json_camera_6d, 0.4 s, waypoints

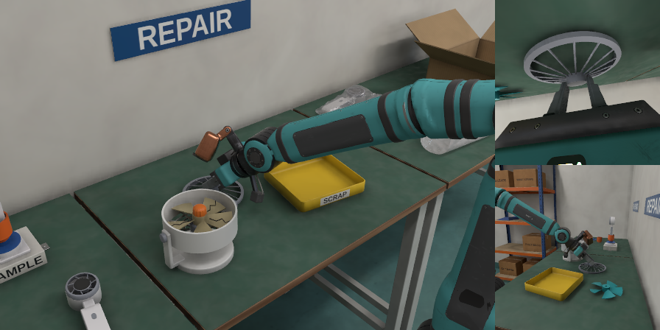R -87 43 1304, -58 34 74, -61 42 -68, 34. Camera 1559, 0 -85 -52
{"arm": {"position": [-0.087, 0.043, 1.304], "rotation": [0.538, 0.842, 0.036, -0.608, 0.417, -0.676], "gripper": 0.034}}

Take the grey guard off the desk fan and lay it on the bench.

{"arm": {"position": [-0.087, 0.043, 1.304], "rotation": [0.538, 0.842, 0.035, -0.608, 0.416, -0.676], "gripper": 0.046}}
